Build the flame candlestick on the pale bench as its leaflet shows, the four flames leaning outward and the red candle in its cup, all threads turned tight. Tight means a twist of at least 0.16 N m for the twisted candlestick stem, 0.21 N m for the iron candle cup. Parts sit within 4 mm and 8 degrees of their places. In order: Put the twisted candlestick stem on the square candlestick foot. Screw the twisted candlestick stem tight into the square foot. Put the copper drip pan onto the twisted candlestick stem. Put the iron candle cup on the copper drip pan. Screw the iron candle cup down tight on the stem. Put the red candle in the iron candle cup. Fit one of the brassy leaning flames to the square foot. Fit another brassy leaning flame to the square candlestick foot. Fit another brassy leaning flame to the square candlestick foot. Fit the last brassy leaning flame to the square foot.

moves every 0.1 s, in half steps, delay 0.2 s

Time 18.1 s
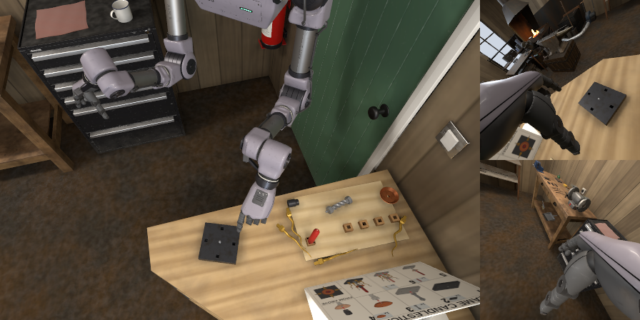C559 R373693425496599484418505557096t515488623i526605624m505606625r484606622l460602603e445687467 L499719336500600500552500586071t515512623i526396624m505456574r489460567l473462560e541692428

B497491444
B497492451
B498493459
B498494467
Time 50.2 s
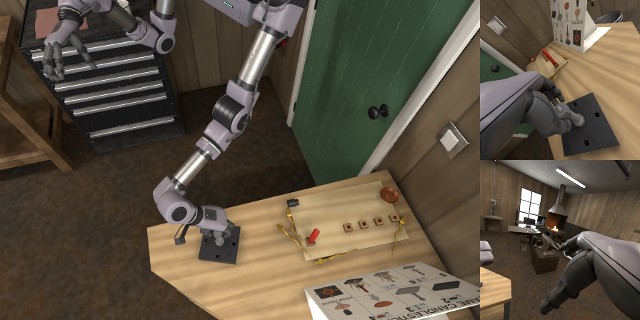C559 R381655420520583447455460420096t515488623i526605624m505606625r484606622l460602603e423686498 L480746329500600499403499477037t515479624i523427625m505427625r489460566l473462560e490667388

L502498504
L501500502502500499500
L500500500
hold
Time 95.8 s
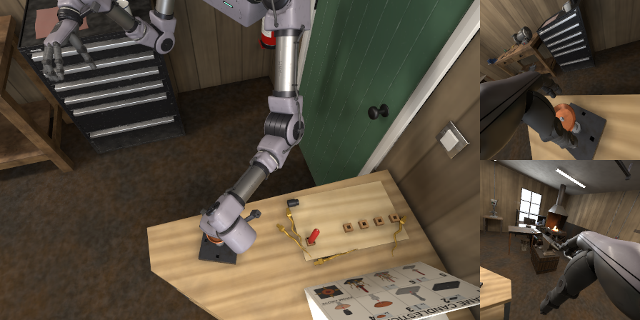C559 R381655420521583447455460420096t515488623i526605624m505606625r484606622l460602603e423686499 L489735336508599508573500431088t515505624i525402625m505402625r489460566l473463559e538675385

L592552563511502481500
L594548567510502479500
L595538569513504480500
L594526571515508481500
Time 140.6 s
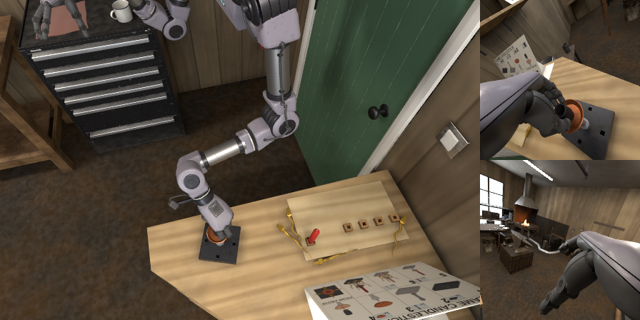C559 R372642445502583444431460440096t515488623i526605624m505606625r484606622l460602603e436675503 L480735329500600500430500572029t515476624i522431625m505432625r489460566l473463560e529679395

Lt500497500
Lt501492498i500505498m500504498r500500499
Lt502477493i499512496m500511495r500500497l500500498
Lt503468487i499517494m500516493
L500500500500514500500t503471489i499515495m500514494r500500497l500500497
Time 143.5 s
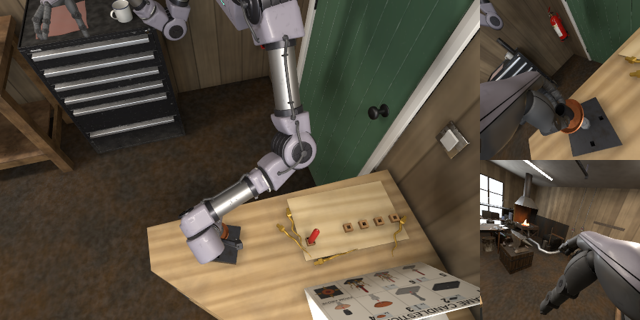C559 R372642445501583444431460440096t515488623i526605624m505606625r484606622l460602603e437675503 L481736329499600500488500401022t515472624i522435625m505436625r488457556l472460551e529663358

Lt500487497i499508498m500506498
L497498499499500498500t500489497i500507498
Lt500493498i500505499m500504499
Lt500498500i500501500m500501500
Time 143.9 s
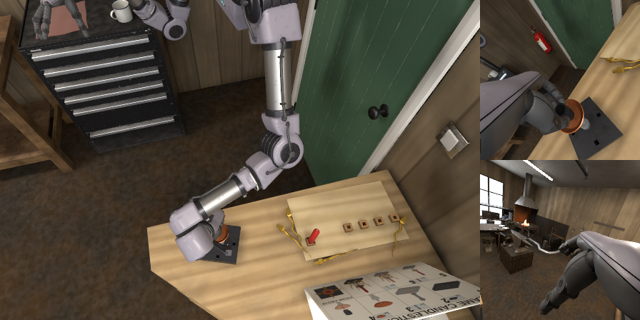C559 R372642445502583444431460440096t515488623i526605624m505606625r484606622l460602603e436675503 L481736329500600500480500402022t515472624i522435626m505436625r488457556l472460551e526665359

Lt500501500i500499500m500499500
L498500501500498500500
L500500500500484500500t500501500m500499500
L500500500500446500500i500499500m500499500
L502500499500412500500t500503500i500496500m500496500
L502500499500398500500t500506500i501492500m500493500r500502503l500501503
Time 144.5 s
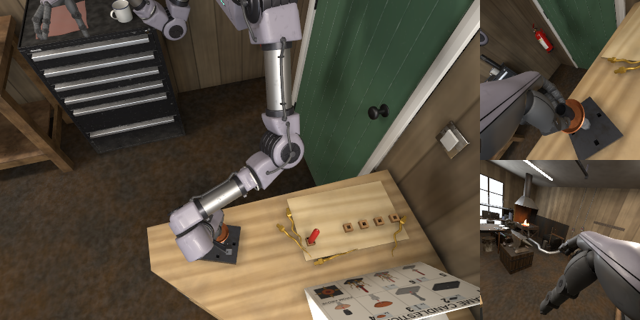C559 R372642445502583444431460440096t515488623i526605624m505606625r484606622l460602603e436675504 L480735329500600500490500400026t515474624i522433626m505434626r488457556l472460551e530662358

L502500499501392502500t500505500i501494500r500501505l500501504
L503500501501392502500t500502500r500501505l500501504
L503500501501392502500i500500499r500501506l500501504
L501502502499400503500l500501504
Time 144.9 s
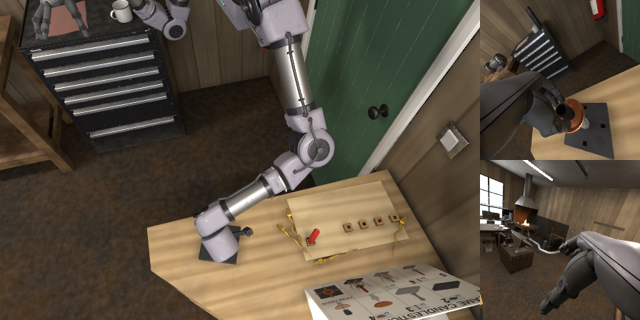C559 R372642445502583444431460440096t515488623i526605624m505606625r484606622l460602603e436675504 L480736329501600500561499421037t515479624i523426626m505428626r488458560l472461554e551651353

L501502502498406501500i500501500r500501503l500501503
L501500502499416503500l500501502
L501500502499418503500r500500501
L501500502499420503500r500500501
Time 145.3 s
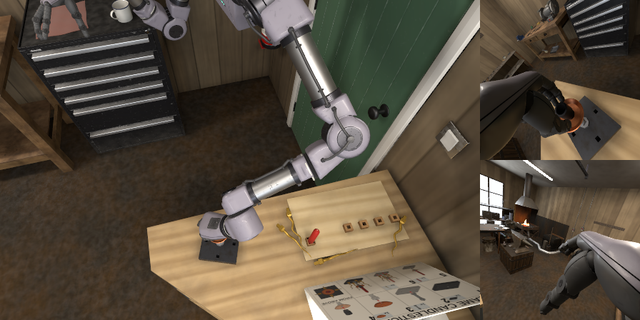C559 R372642445502582444431460440096t515488623i526605624m505606625r484606622l460602603e436675504 L480736329502600500598498481037t515479624i523427625m505427626r489460565l473462559e564645358

L499500503498418501500
L499500503498418501500
L499502503496412502500
L500502500497402499500
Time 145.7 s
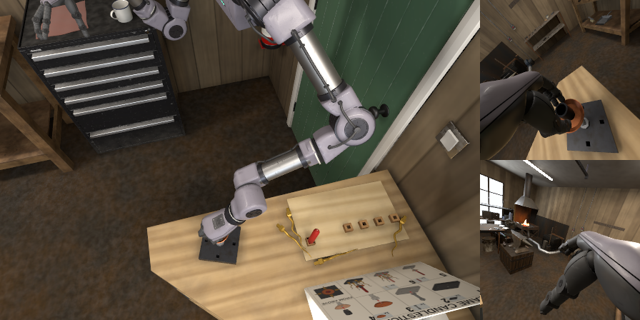C559 R372642445502583444431460440096t515488623i526605624m505606625r484606622l460602603e436675503 L481735329501600502592499539037t515479624i523427626m505427626r489460566l473462559e568653373

L498502501497394499500
L499500498497392499500
L500500500497394499500
L500500500498392496500
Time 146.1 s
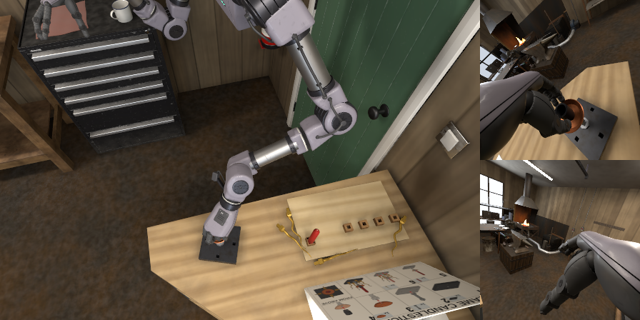C559 R372642445501583444431460440096t515488623i526605624m505606625r484606622l460602603e437675503 L480735329499600501542499591037t515479624i523427626m505427626r489460566l473462559e559667391

L499500503498392496500
L501500502498390496500
L501500502498418496500
L498500501501460497500
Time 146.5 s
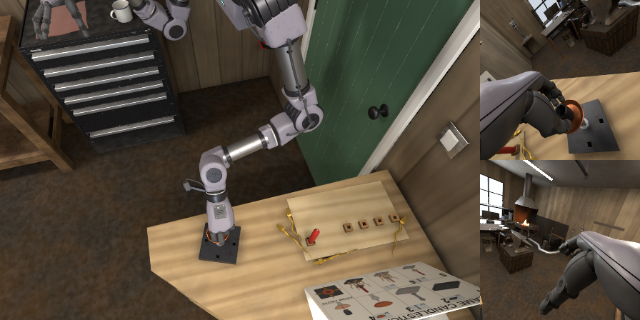C559 R372642445501583444431460440096t515488623i526605624m505606625r484606622l460602603e437675503 L480735329499600500464499593037t515479624i523427626m505427626r489460566l473462559e538677397

L501500502501488497500
L503500501
hold
Lt500496500i500505500m500504500
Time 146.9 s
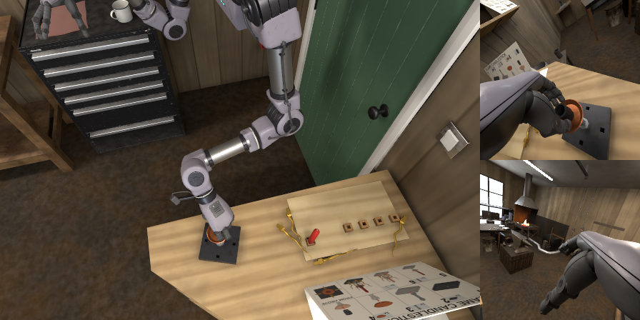C559 R372642444502583444431460440096t515488623i526605624m505606625r484606622l460602603e437675503 L480735329500600500440500580037t515479624i523427626m505427626r489460566l473462559e532679396

Lt500495500i499506500m500506500
Lt500495500i499506500m500506500
Lt500495500i500504500m500505500
Lt500497499i500503499m500502499
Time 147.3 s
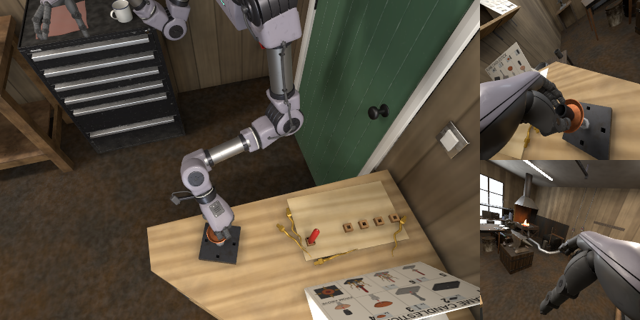C559 R372642445502583444431460440096t515488623i526605624m505606625r484606622l460602603e436675503 L480735329500600500440500580027t515475624i522433626m505432626r489460566l473462559e532679396

Lt501485496i499509497m500507497r500500498l500500499
Lt502474490i499514495m500512494r500500497l500500497
Lt503473490i499514495m500512495r500500497
L499500498500524500500i499515496r500500497l500500498
L501500497500566500500t503478492i499513496m500510496r500500497l500500498
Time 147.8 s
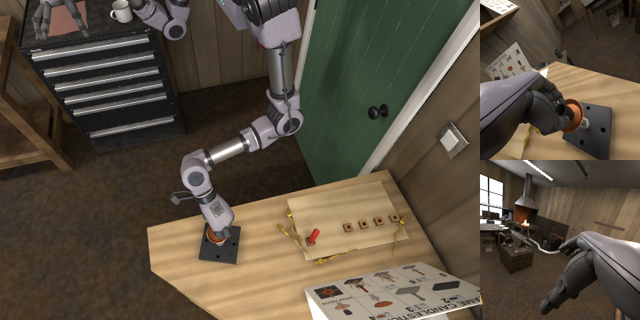C559 R372642445502583444431460440096t515488623i526605624m505606625r484606622l460602603e436675503 L480736329500600500440500580021t515471624i522435625m505436624r489460563l473462557e532679396

L502500499500594500500t502484496i499510498m500507498r500500497l500500498
L502500499501606502500r500500497l500500498
L499500498501608502500m500506498r500499497l500499498
L500500500501608502500t502485495i499509497m500505498r500499497l500499498
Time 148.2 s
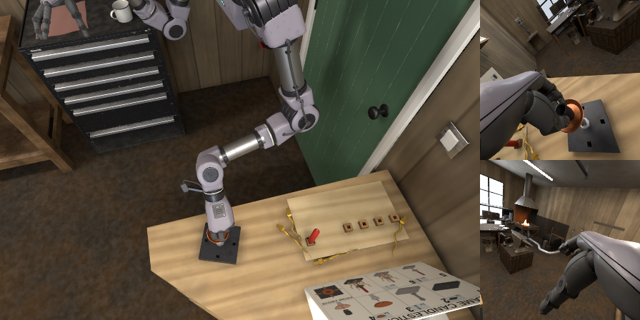C559 R372642445502583444431460440096t515488623i526605624m505606625r484606622l460602603e436675504 L480736329501600500497500600022t515472624i522435625m505436625r489460560l473462554e549674396

L500500500501606502500t501488497i500506498m500502499l500499498
L502500499501606502500t501491498i500505499r500499498l500499498
L502500499501604502500t501489497i500506498
L500500500502592504500t501484496i499509498m500505499r500498499l500499499
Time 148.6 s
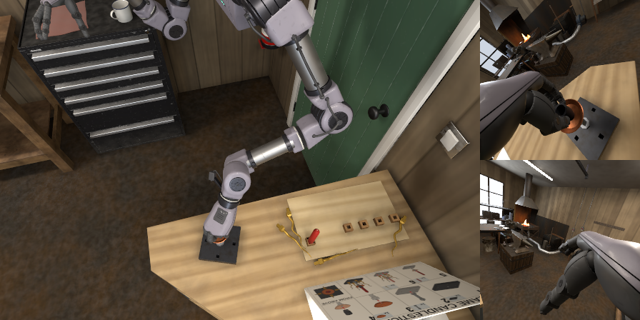C559 R372642445502583444431460440096t515488623i526605624m505606625r484606622l460602603e436675504 L480736329501600500570499572022t515473624i522435625m505436625r488459556l473461552e565660383

L500500500501584502500r500499500
L501500497503582501500t501482495i499510497m500506498
L501500497502580499500t501484496m500505498
L501500497502582499500t500487497i499508498m500504499
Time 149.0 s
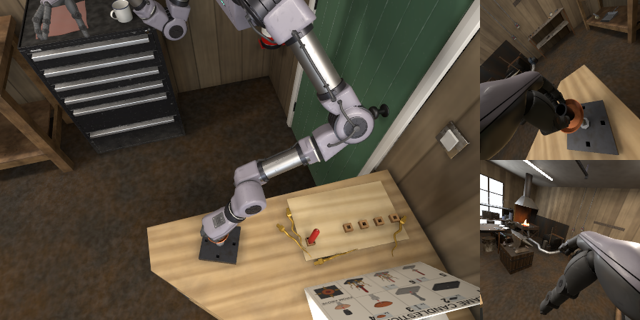C559 R372642445502583444431460440096t515488623i526605624m505606625r484606622l460602603e436675503 L480736329500600500599500515021t516472624i522435626m505436625r488457556l472460551e567648365

L500500500502584499500t500488497m500503499
L500498500503588501500t500489497
L500500500503596501500t499490497i499507498m500503499
L499500498502604499500t499491498m500503499
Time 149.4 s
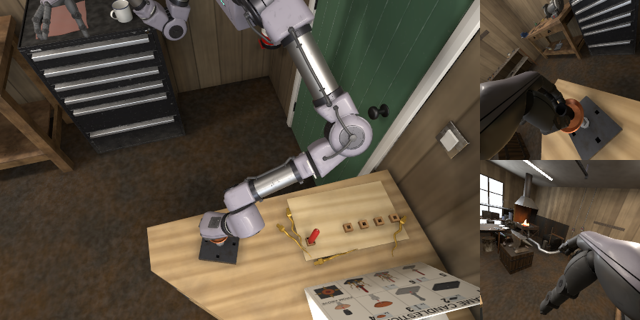C559 R372642445501583444431460440096t515488623i526605624m505606625r484606622l460602603e437675503 L481736329500600499589499454022t516472624i522434626m505436625r488457556l472460551e559645354

L500498500502606499500t499492498
L500498500502606499500t500490498i499508498
L499500498501606497500t500489497
L497500499500606496500
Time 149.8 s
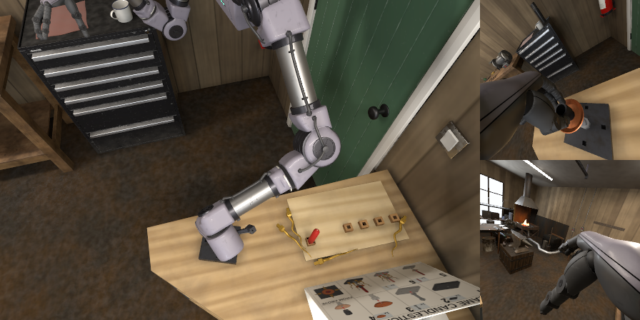C559 R372642445501583444431460440096t515488623i526605624m505606625r484606622l460602603e437675503 L481736329498600499532500405022t515472624i522434626m505435625r488457556l472460551e541657355

L498498501501572497500
L498498501501530497500
hold
hold
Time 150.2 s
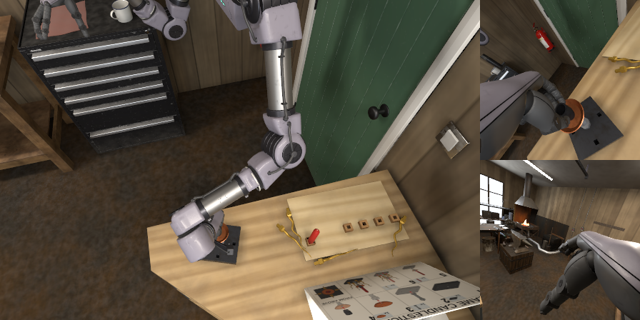C559 R372642444502583444431460440096t515488623i526605624m505606625r484606622l460602603e437675503 L480736329499600500480500402022t515472624i522434626m505436625r488457556l472460551e526664359

Lt500491498i500507498
Lt500496499i500503499m500501499
L500498500500498500500t500501500i500499500m500499500
L500498500500492500500
L500500500500456500500i500499500m500499500
L500500500500420500500t500501500i500499500m500499500
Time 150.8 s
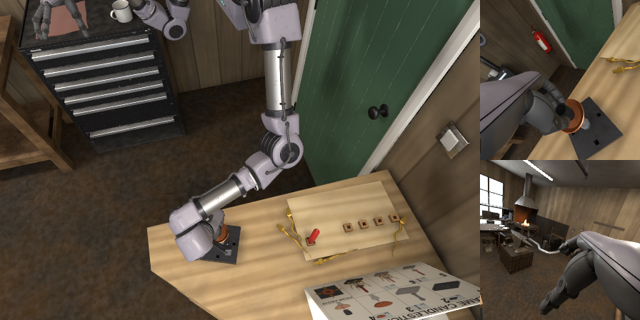C559 R372642445502583444431460440096t515488623i526605624m505606625r484606622l460602603e436675503 L480735329500600500481500402025t515474624i522433626m505435625r488457556l472460551e527664359

L504500498500400500500t500502500i500498500m500497500
L502500499500396500500t500506500i501494500m500493500r500501502l500501502
L500500500501396502500t500505500r500501505l500501504
L501500502501396502500t500503500i500497500r500501505l501502505
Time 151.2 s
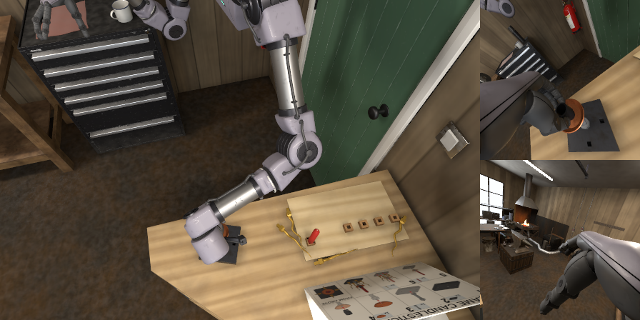C559 R372642445502583444431460440096t515488623i526605624m505606625r484606622l460602603e436675504 L480736329501600499539499408028t515475624i522431626m505432625r488457556l472460551e544655354

L503500501499398503500r500501505l500501505
L503502501499402503500r500501505l500501504
L503500501499408503500r500501504l500500503
L499500503499416503500r500501503
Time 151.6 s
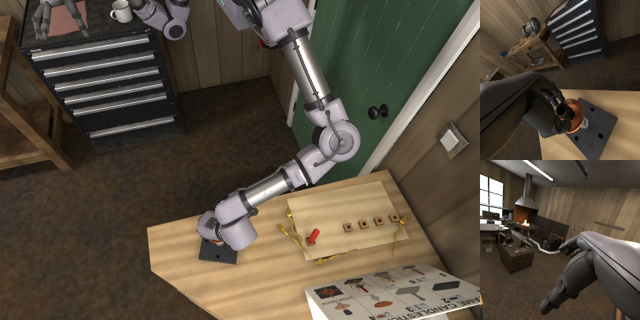C559 R372642445502582444431460440096t515488623i526605624m505606625r484606622l460602603e436675504 L481736329501600500591499460037t515479624i523427626m505427625r489459562l473462557e561645355

L497500504499422503500
L499500503499420503500
L500500500498420501500
L498500501497414499500
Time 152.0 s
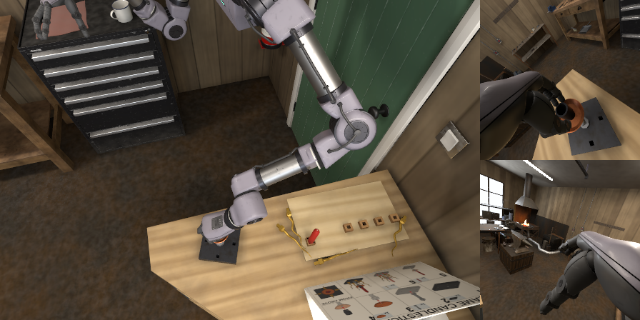C559 R372642445502583444431460440096t515488623i526605624m505606625r484606622l460602603e436675504 L480736329501600501598499521037t515479624i523427626m505427625r489460566l473462559e568650368

L498502501497404499500
L499502503496398500500
L500500500496398500500
L500500500497396499500
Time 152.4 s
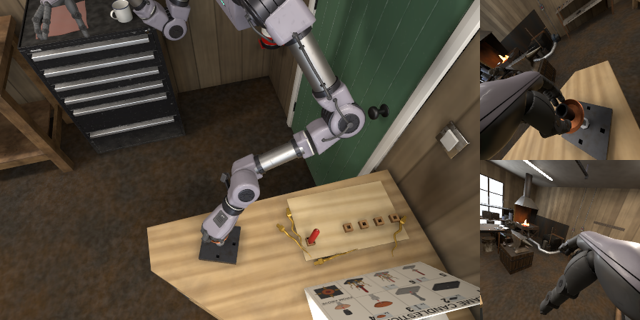C559 R372642445502583444431460440096t515488623i526605624m505606625r484606622l460602603e437675503 L480736329500600502564499577037t515479624i523427626m505427625r489460566l473462559e563663386

L500500500499396498500
L498500501499428498500
L498500501499468498500
L503500501
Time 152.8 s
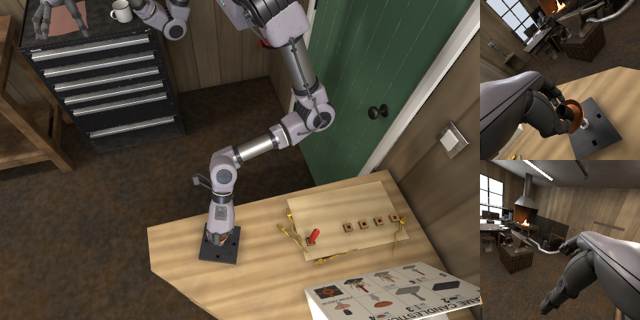C559 R372642445501583444431460440096t515488623i526605624m505606625r484606622l460602603e437675503 L480735329499600501495499600037t515479624i523427626m505427625r489460566l473462559e548674396

L503500501499500498500
L500500500
Li500502500
Lt500496500i499506500m500504500
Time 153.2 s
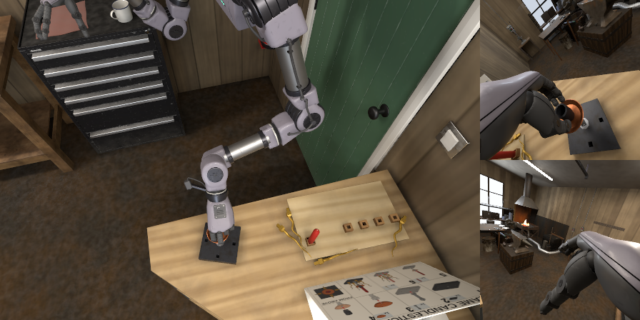C559 R372642445502583444431460440096t515488623i526605624m505606625r484606622l460602603e437675503 L480735329500600500488500599037t515479624i523427626m505427625r489460566l473462559e547674397

Lt500493500i499509500m500507500
Lt500490500i499510499m500510500
Lt500489500m500511500
Lt500502500i500501500m500505500
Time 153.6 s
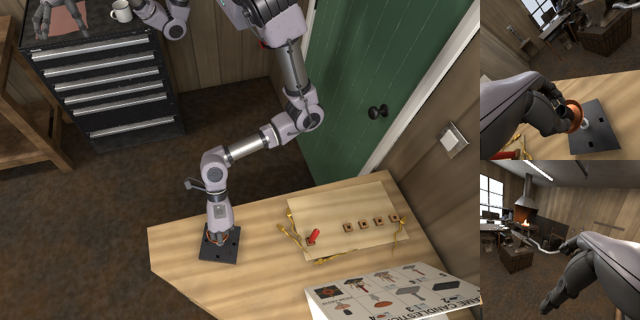C559 R372642445502583444431460440096t515488623i526605624m505606625r484606622l460602603e436675503 L480735329500600500488500599026t515475624i522434626m505432625r489460566l473462559e546675397

Lt501488497i499507498m500504498r500500499
Lt503471489i499516495m500511494r500500497l500500498
Lt504466486i499518493m500514492
L500500500500528500500i498519494m500515493r500500497l500500497
